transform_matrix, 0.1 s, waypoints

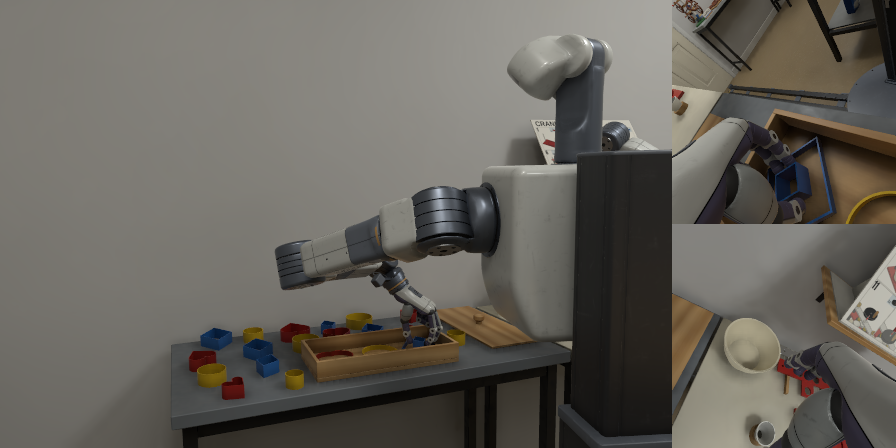R 556 -285 1141, 0 0 -100, 100 0 0, 96, tips 15 -12 123, 21 106 124, 4 106 125, -13 107 122, -28 104 102. L 474 171 841, 0 0 -100, 38 92 0, 32, tips 15 -21 125, 24 -68 126, 6 -69 125, -10 -42 56, -22 -42 51. Base. Camera -766 445 1281, 99 -5 -11, -6 -100 -3
right matrix: 0.000 1.000 0.000 0.556 1.000 0.000 0.000 -0.285 0.000 0.000 -1.000 1.141; gripper: 0.096; thumb: 0.015 -0.012 0.123; index: 0.021 0.106 0.124; middle: 0.004 0.106 0.125; ring: -0.013 0.107 0.122; little: -0.028 0.104 0.102
left matrix: -0.925 0.380 -0.002 0.474 0.380 0.925 -0.002 0.171 0.001 -0.002 -1.000 0.841; gripper: 0.032; thumb: 0.015 -0.021 0.125; index: 0.024 -0.068 0.126; middle: 0.006 -0.069 0.125; ring: -0.010 -0.042 0.056; little: -0.022 -0.042 0.051
base: 0.000 0.000 0.000

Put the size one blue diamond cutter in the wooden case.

left matrix: -0.930 0.367 0.002 0.474 0.367 0.930 -0.004 0.170 -0.004 -0.003 -1.000 0.847; gripper: 0.062; thumb: 0.015 -0.008 0.125; index: 0.024 -0.085 0.126; middle: 0.006 -0.085 0.125; ring: -0.010 -0.040 0.061; little: -0.021 -0.040 0.054
